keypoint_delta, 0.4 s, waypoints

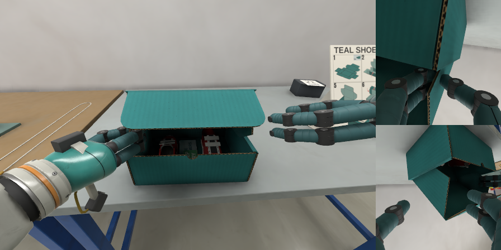R 176 115 214, -68 40 62, -70 -8 -71, 81, tips 0 -50 146, 12 49 147, -12 48 147. L -112 164 244, 32 16 94, -95 11 30, 0, tips 0 9 144, 12 -5 145, -12 -6 146. Base. Head 0 32. Camera 1061, 0 52 85, 100 0 0

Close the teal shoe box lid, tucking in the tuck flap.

R505470516486514488499523464t500500500i500500500m500500500 L499501501500503500500503500t500486494i500520487m500513494 B500500500
